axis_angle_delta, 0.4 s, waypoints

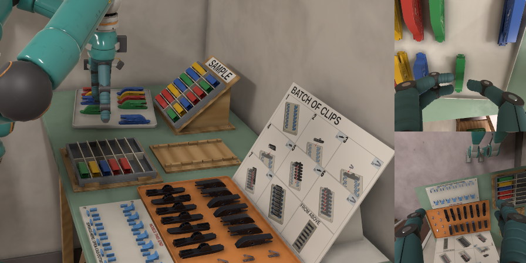R 382 -255 1112, 0 0 -100, 0 100 0, 126, tips 0 -75 146, 12 74 147, -12 74 147. L 407 444 852, -1 0 -100, -6 -100 0, 21, tips 0 20 130, 12 -18 131, -12 -18 131. Base. Camera 313 -1398 1545, 21 89 -40, 98 -20 5

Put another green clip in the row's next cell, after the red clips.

right position: 0.0 0.0 0.0; index: 0.0 0.0 0.0
left position: -0.1 0.1 -2.5; rotation: -0.23 0.15 -0.96 1.2; gripper: 2.1; thumb: 0.0 0.0 0.0; index: 0.0 0.0 0.0; middle: 0.0 0.0 0.0
